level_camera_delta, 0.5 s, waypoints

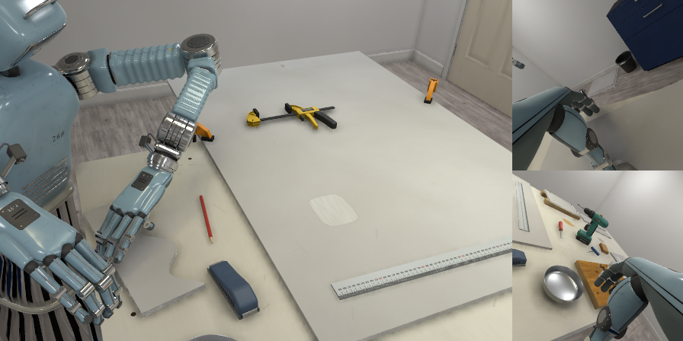R -246 540 480, 0 100 0, 89 0 -45, 108, tips 16 23 126, 25 155 127, 7 155 127, -11 156 122, -28 156 103. L -246 713 767, 6 100 0, 56 -4 83, 108, tips 17 -36 127, 25 -163 124, 7 -171 125, -15 -186 110, -35 -168 90. Camera 1590, 1 57 82, 100 -2 0

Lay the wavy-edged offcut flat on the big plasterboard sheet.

R500500500 L500518501t500500500i500500500m500500500r500500500l500500500
